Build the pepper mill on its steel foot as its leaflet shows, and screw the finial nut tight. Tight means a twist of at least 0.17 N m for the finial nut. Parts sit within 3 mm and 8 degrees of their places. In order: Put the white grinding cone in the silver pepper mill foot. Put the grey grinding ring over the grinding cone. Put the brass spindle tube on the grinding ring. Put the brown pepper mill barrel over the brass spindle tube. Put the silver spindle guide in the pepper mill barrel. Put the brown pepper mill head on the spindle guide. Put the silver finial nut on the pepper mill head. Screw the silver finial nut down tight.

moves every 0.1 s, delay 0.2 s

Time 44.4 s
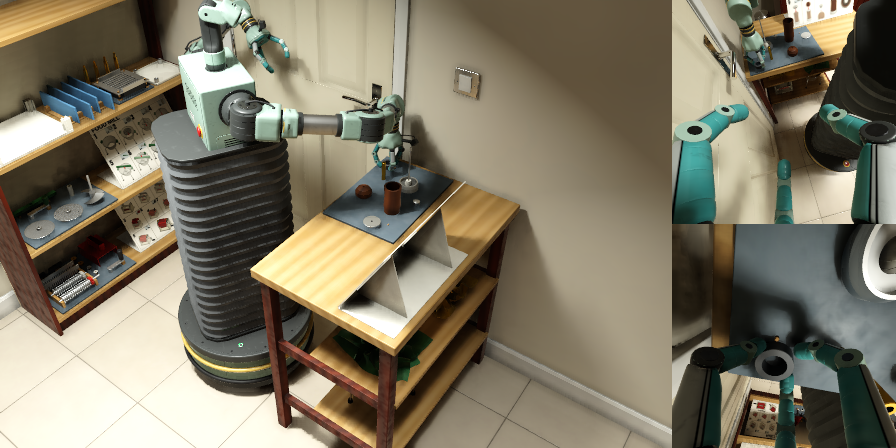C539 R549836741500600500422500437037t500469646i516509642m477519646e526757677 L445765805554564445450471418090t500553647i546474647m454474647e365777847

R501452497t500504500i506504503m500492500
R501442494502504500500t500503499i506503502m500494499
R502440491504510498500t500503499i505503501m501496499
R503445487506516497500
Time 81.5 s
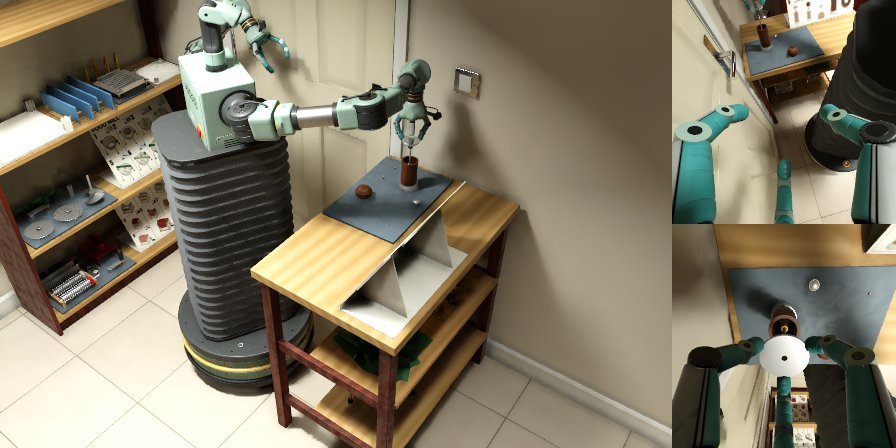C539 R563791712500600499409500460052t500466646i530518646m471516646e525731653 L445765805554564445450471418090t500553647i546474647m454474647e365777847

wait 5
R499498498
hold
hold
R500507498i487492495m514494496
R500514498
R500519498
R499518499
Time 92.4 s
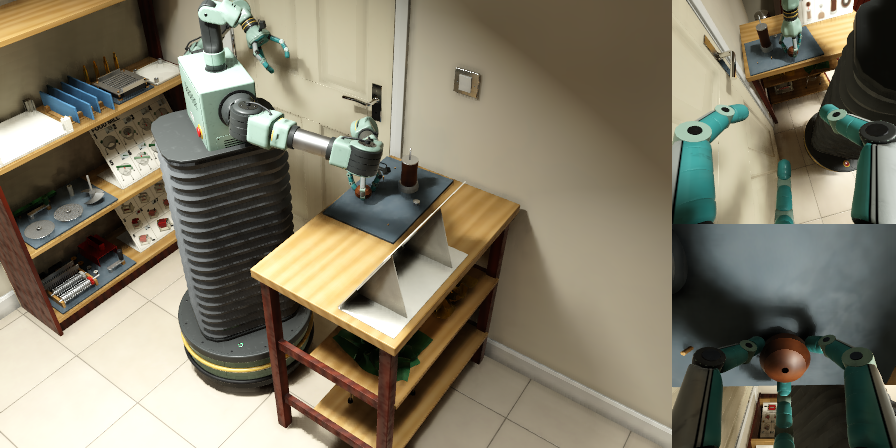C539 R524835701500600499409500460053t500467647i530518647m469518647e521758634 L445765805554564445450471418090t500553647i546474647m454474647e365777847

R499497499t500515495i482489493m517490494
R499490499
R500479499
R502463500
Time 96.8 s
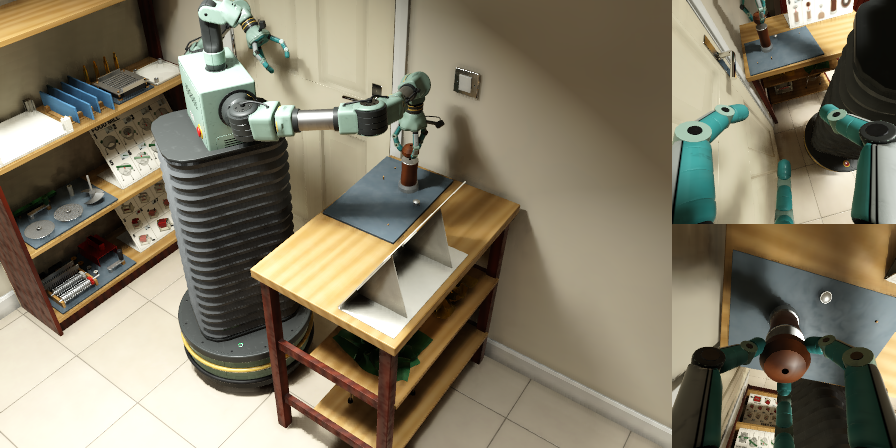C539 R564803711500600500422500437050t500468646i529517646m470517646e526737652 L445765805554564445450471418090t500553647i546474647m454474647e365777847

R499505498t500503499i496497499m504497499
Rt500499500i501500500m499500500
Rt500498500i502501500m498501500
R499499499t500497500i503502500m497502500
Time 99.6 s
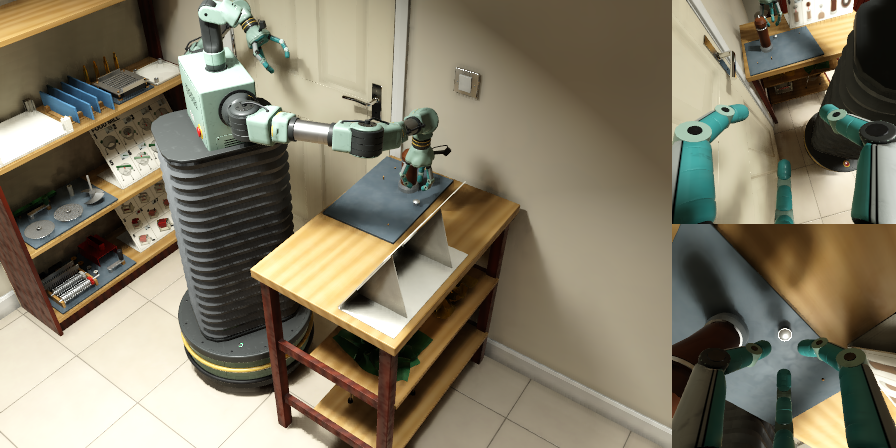C539 R568822686499600500470500405035t500475646i523513646m478513646e522745636 L445765805554564445450471418090t500553647i546474647m454474647e365777847

R499509499500496499500
hold
hold
hold
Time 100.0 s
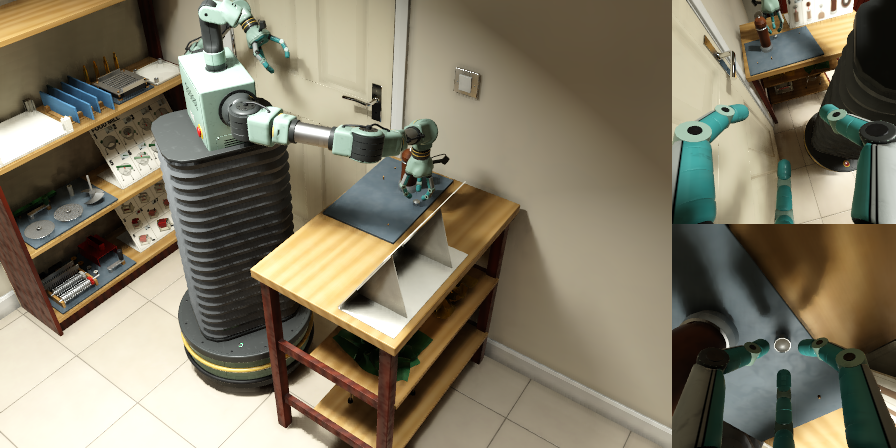C539 R569828686500600500477500403039t500472647i524514646m476514646e522748636 L445765805554564445450471418090t500553647i546474647m454474647e365777847

R498506500
R498513500
R498519501
R498520500
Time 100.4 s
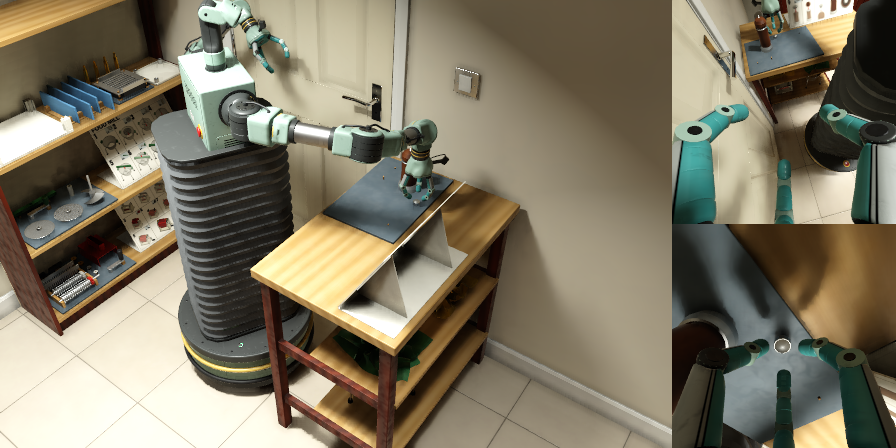C539 R568831686500600500477500403039t500472647i524514646m476514646e522749637 L445765805554564445450471418090t500553647i546474647m454474647e365777847

R499516500
R499512499
hold
hold
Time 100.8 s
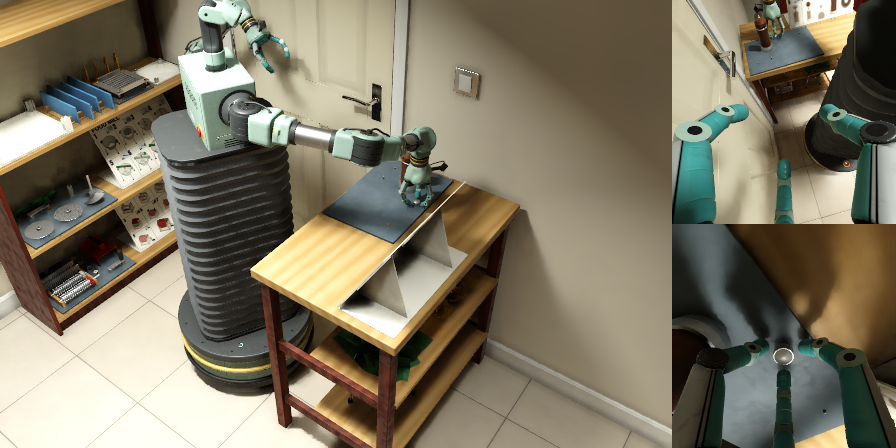C539 R568836686500600500476500403039t500472647i524514646m476514646e523753638 L445765805553564445450471418090t500553647i546474647m454474647e365777847

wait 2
Rt500505500i496497500m504498500
hold
Rt500505500
Rt500505500i496498500m504498500
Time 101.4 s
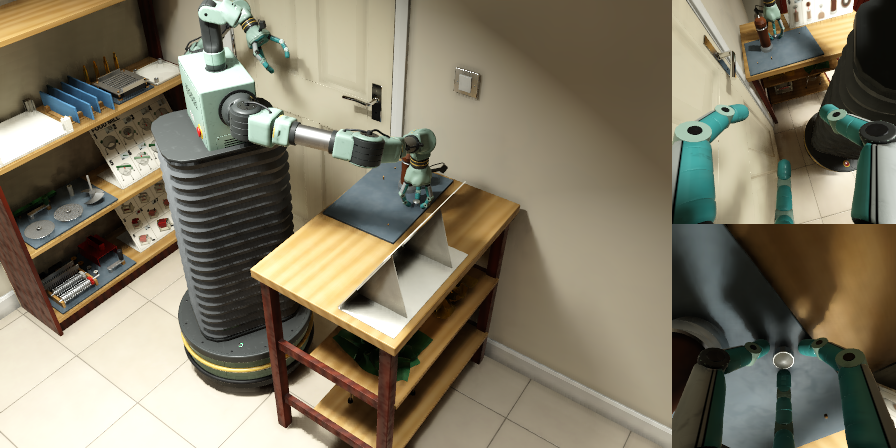C539 R568837686500600500477500403032t500476647i521512647m479512646e523753638 L445765805554564445450471418090t500553647i546474647m454474647e365777847

Rt500505500i496498500m504498500
Rt500505500i496498500m504498500
Rt500505500i496498500m504498500
Rt500503500i496498500m504498500
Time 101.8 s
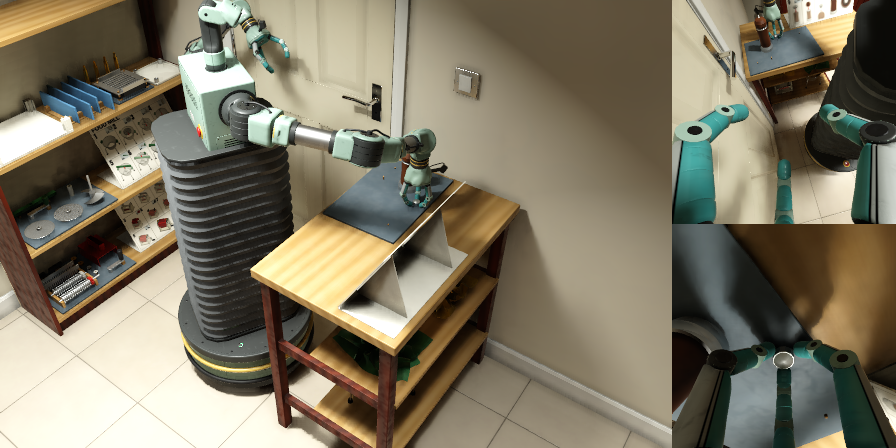C539 R568837686500600500477500403023t500481647i517510647m482510646e523753638 L445765805554564445450471418090t500553647i546474647m454474647e365777847

Rt500503498i496498498m504498498
Rt500510495i487492493m512492493
Rt500517491i479488486m520488487
Rt500519490i477486484m523487485
R499493500i478487485
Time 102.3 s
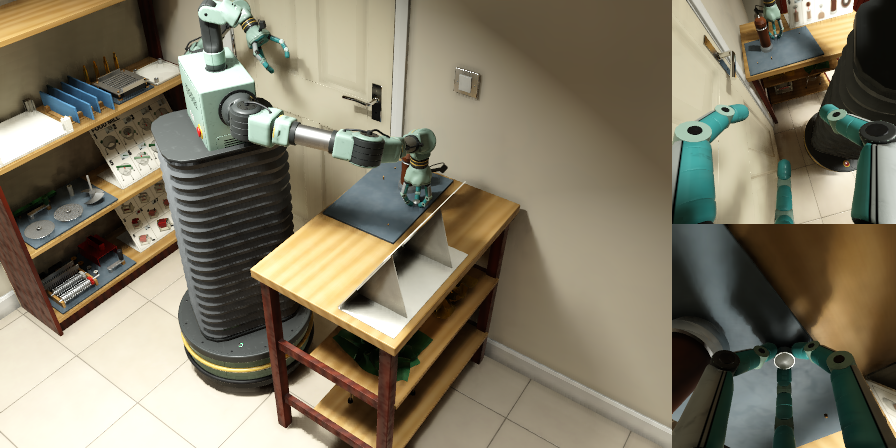C539 R568837686500600500477500403019t500483646i515509646m484509646e523753638 L445765805554564445450471418090t500553647i546474647m454474647e365777847

R499483500
R499468500i479487486m522488486
R499453500
R499444500500498500500
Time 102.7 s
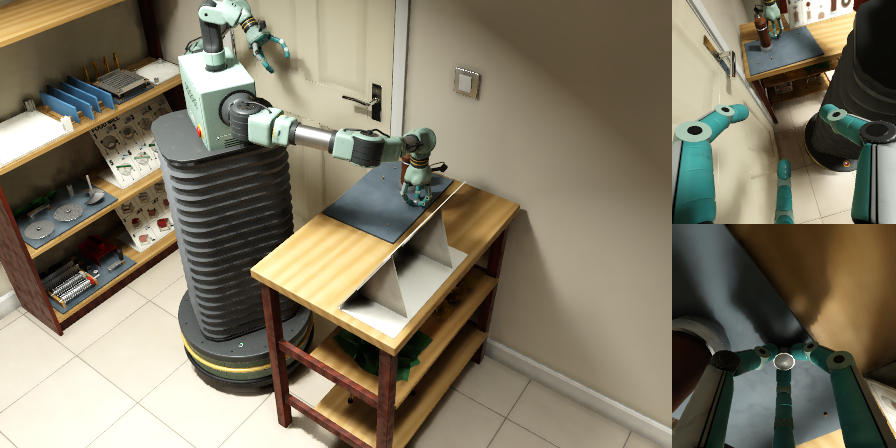C539 R568834686500600500477500403018t500483646i514509646m484509646e522751637 L445765805553564445450471418090t500553647i546474647m454474647e365777847

R498442502500494500500
R498449504500488501500
R498458507500482501500
R498466509500478501500
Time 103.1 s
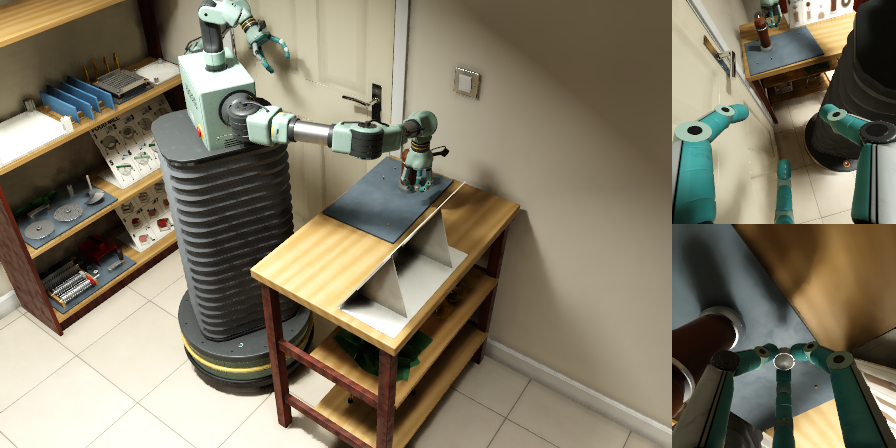C539 R568816687500600500480500402018t500483646i514509646m484509646e522741635 L445765805554564445450471418090t500553647i546474647m454474647e365777847

R497469510500476500500
R496472512500476500500
R496474514500476500500
R495477518500476500500
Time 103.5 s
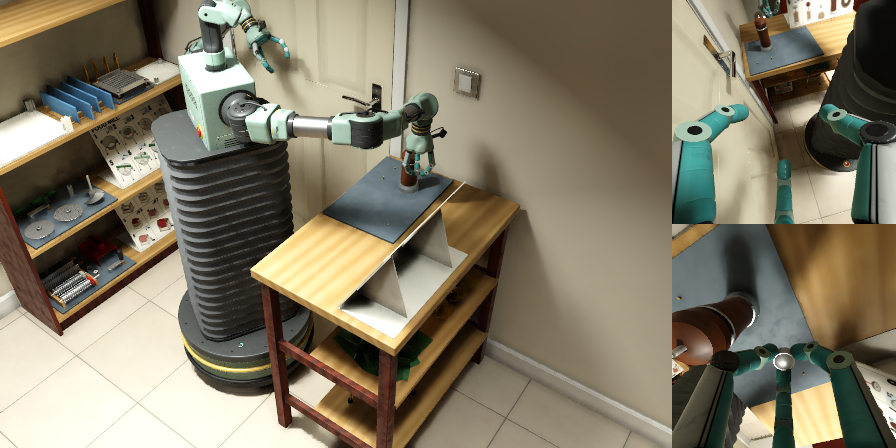C539 R568804690500600500509500400018t500483646i514509646m485509646e522734637 L445765805553564445450471418090t500553647i546474647m454474647e365777847

R495479521500476500500
R494482523500476500500
R494484525500476500500
R494487524500478500500
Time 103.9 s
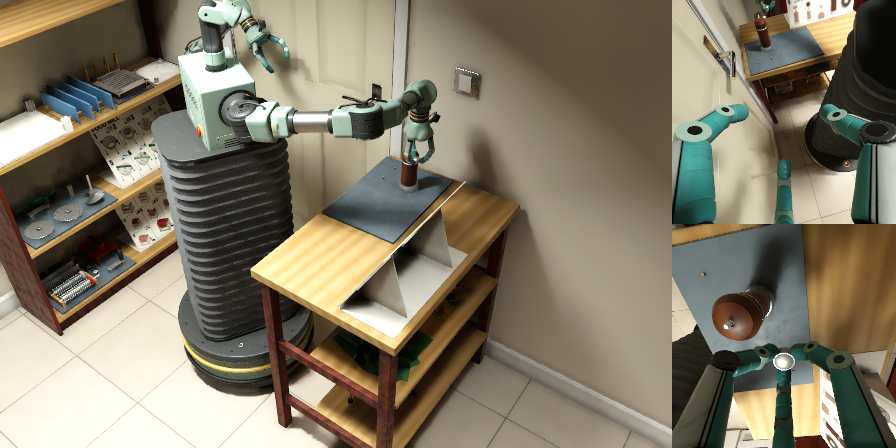C539 R566797697500600500536500407018t500483646i514509646m485509646e523730642 L445765805554564445450471418090t500553647i546474647m454474647e365777847

R494489523500479500500
R495490520500481500500
R495491517501483500500
R496492515501486500500
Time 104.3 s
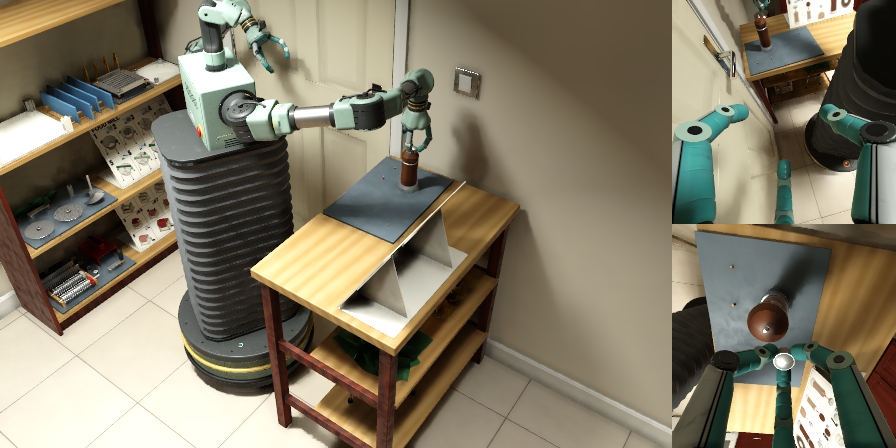C539 R565793705500600499559500419018t500483646i514509646m485509646e524727648 L445765805554564445450471418090t500553647i546474647m454474647e365777847

R496494512500489500500
R497495509500491500500
R497496506500494500500
R498497503500496500500
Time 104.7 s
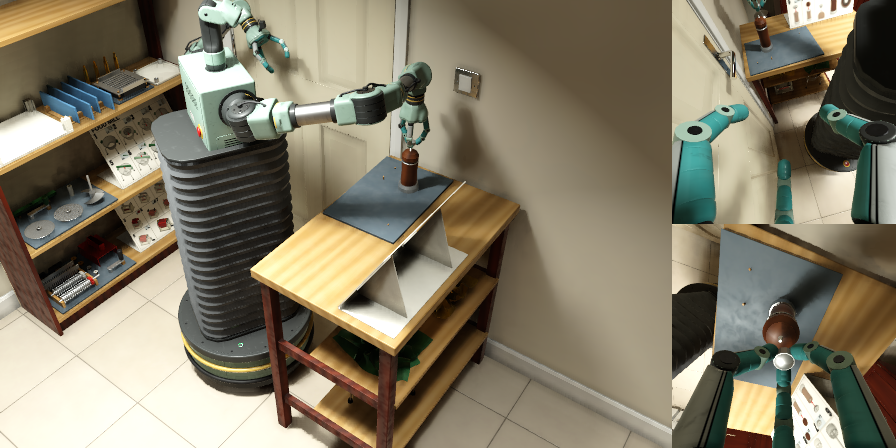C539 R564791710500600500570500429018t500483646i514509646m485509646e524726652 L445765805554564445450471418090t500553647i546474647m454474647e365777847

Ri480486487
hold
hold
hold
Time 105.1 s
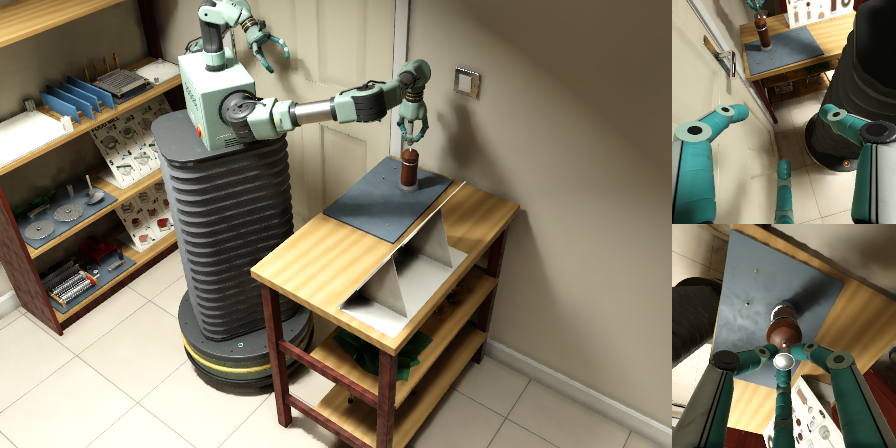C539 R564791711500600499572500431018t500483646i515508646m485509645e524725653 L445765805554564445450471418090t500553647i546474647m454474647e365777847

hold
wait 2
R499504499
R500510499
R500514499
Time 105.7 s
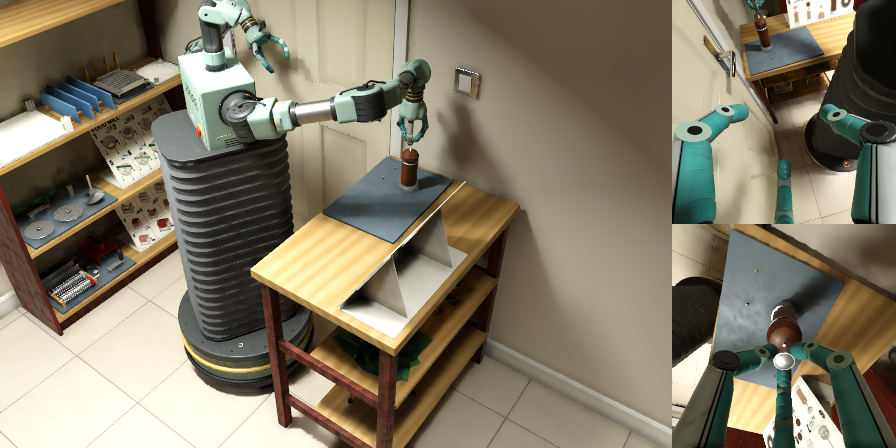C539 R564792711500600499572500431018t500483646i515508646m485509645e524725653 L445765805554564445450471418090t500553647i546474647m454474647e365777847

R500513498
R499510499
R499507499
hold
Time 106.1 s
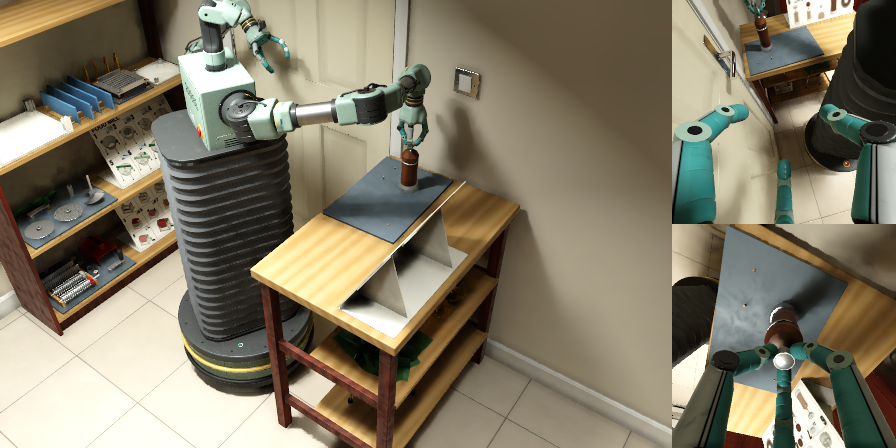C539 R564796711500600499572500431018t500483646i515508646m485509645e525728653 L445765805553564445450471418090t500553647i546474647m454474647e365777847

hold
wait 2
R499501498
R499503498500504500500
R499504498500522500500
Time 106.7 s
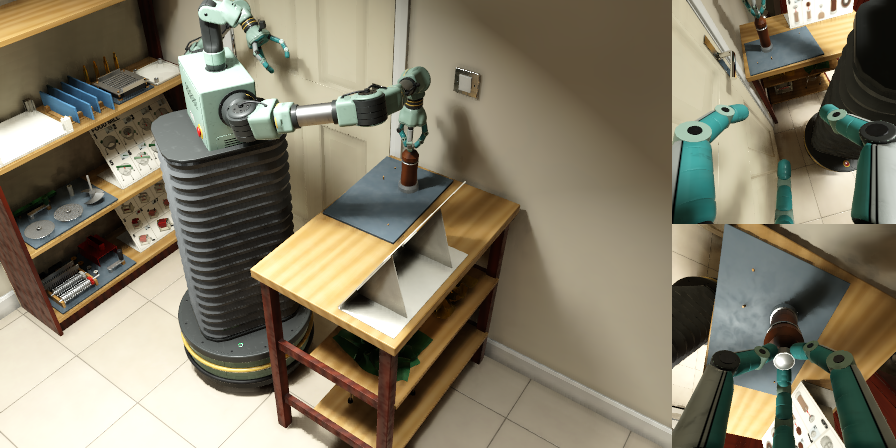C539 R564797711500600499572500431018t500483646i515508646m485509645e525729653 L445765805554564445450471418090t500553647i546474647m454474647e365777847

R500502499500543500500t500519490i478488487
R500501499500560500500
R500501498500567500500
R500501498500569500500
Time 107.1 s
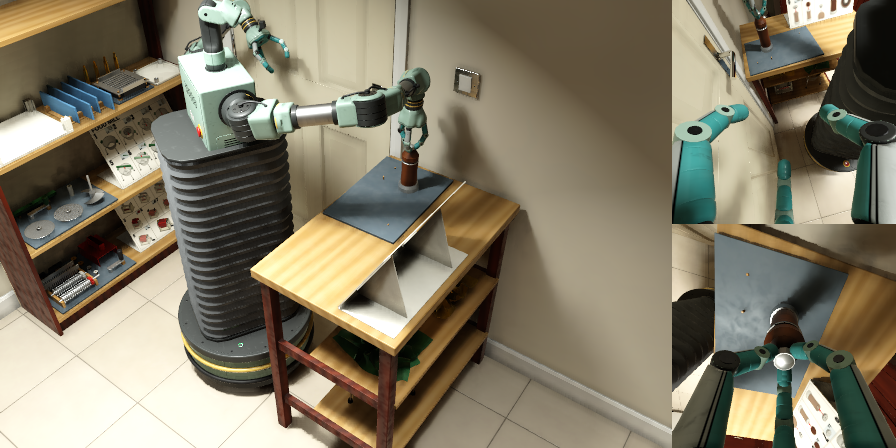C539 R564798711500600500541500409018t500484646i515508646m485509645e525730653 L445765805554564445450471418090t500553647i546474647m454474647e365777847

R500501498500570500500
R500501498500570499500
R500501498500570500500
R500501498500570500500
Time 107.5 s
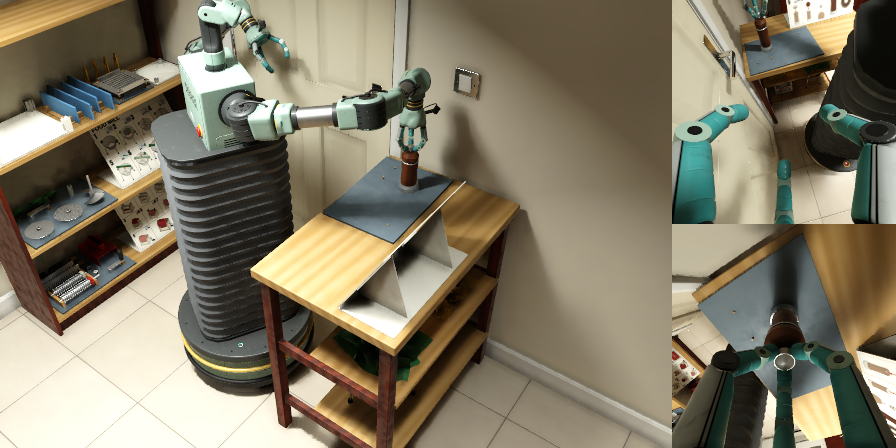C539 R564798711500600500463500407018t500484646i515509646m485509645e525732652 L445765805554564445450471418090t500553647i546474647m454474647e365777847

R499501498500570500500
R499501498499570500500i478487486m521486487
R499501498499569500500
R499501498500569500500
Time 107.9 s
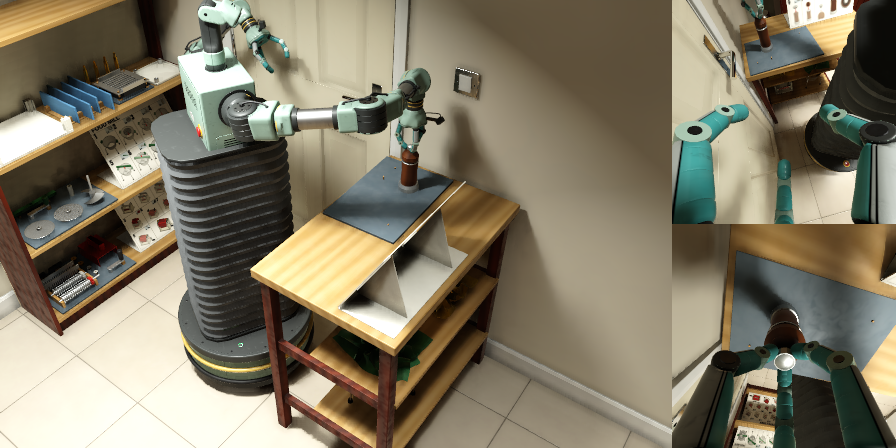C539 R564798711500600500408500462018t500484646i515509646m485509645e526735652 L445765805554564445450471418090t500553647i546474647m454474647e365777847

R499501498500570500500
R499501498500570500500
R499501498500570500500
R499501498500570500500
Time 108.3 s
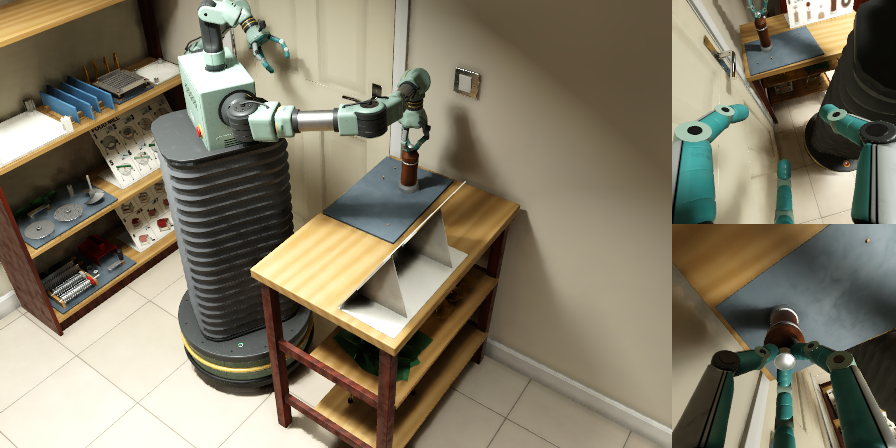C539 R564798711500600500405500531018t500484646i515509646m485509645e526738652 L445765805554564445450471418090t500553647i546474647m454474647e365777847

R499501498500570500500
R499500498500570500500
R499500499500570500500
R499500499500570500500
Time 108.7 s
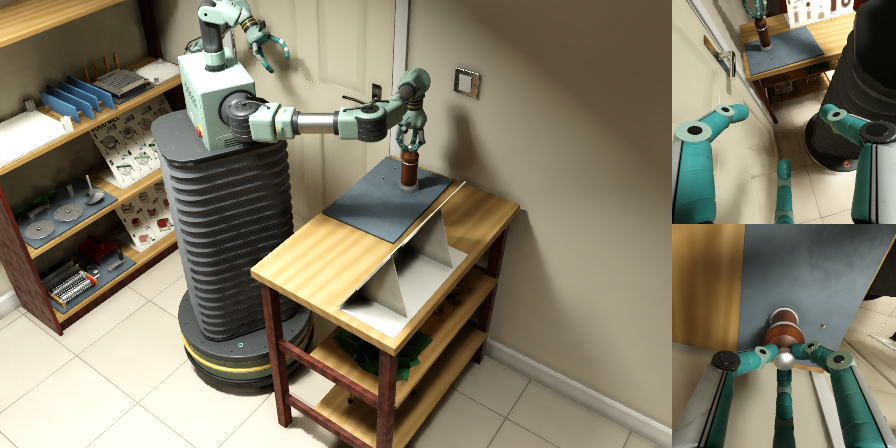C539 R564798711500600500456500590018t500484646i515509646m485509645e526741651 L445765805554564445450471418090t500553647i546474647m454474647e365777847

R499500499500568500500
R499499499500558500500
R499499499500545500500
R499499499500528500500
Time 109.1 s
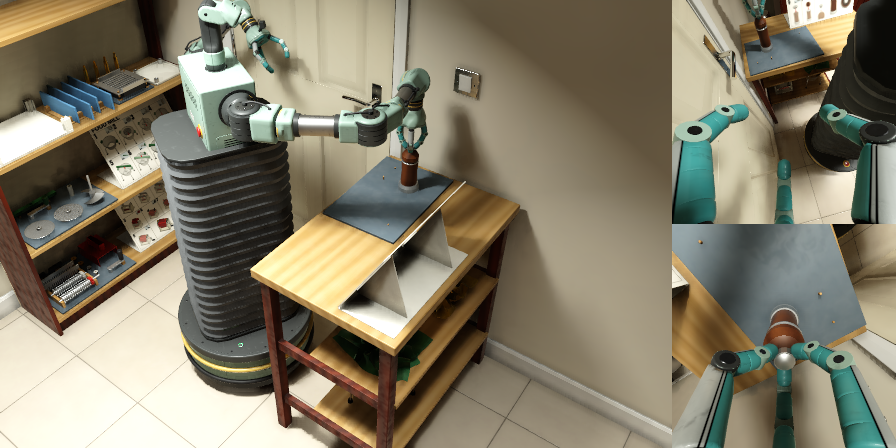C539 R564798711500600500533500594018t500484646i515509646m485509646e526744651 L445765805554564445450471418090t500553647i546474647m454474647e365777847

hold
hold
hold
hold
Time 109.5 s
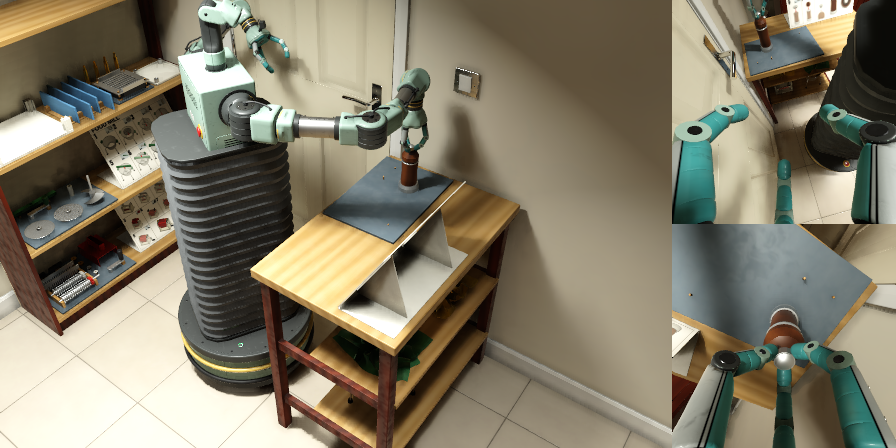C539 R564798711500600500562500579018t500484646i515509646m485509646e526746652 L445765805554564445450471418090t500553647i546474647m454474647e365777847

Rt500514493i483490490m516489490
R499499499500499500500t500505498i494496497m506496497
R499499499500496500500t500499500i501500500m499500500
R499499499500490500500t500498500i502501500m498501500
R500499499500475500500t500497500i503501500m498502500
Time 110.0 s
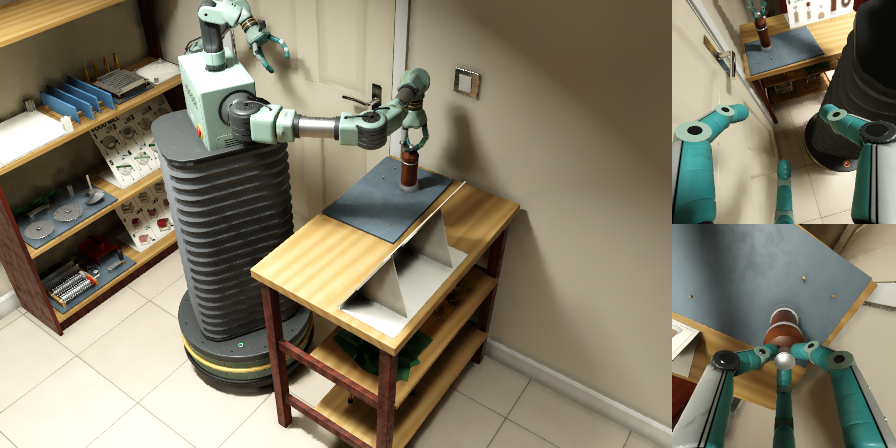C539 R563798711500600500561500579020t500483646i516509646m484509646e526745652 L445765805554564445450471418090t500553647i546474647m454474647e365777847

R500499499500459500500t500497500i503501500m498502500
R500498499501445500500i502501500
R499498499500437500500t500498500m499500500
R499498498500433500500t500498500i501501500m499500500
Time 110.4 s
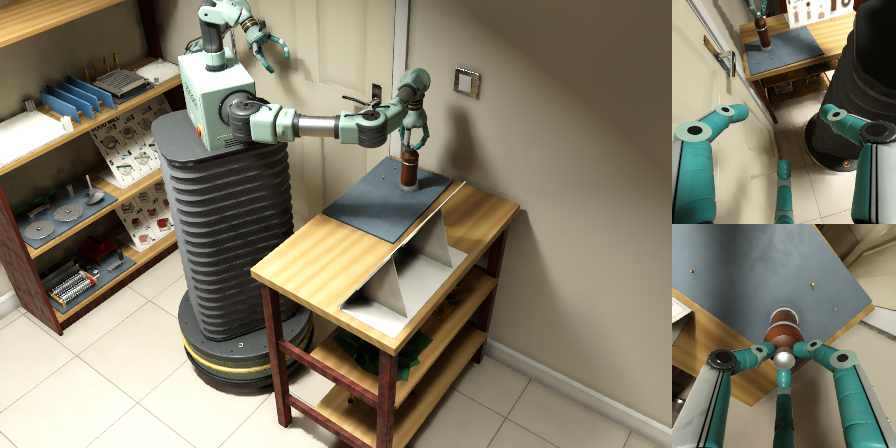C539 R564798711500600500516500599027t500479646i519511646m481511646e526743652 L445765805554564445450471418090t500553647i546474647m454474647e365777847

R499499499500431500500
R499499499500430501500
R500499499501430500500t500499500
R499499499500430500500
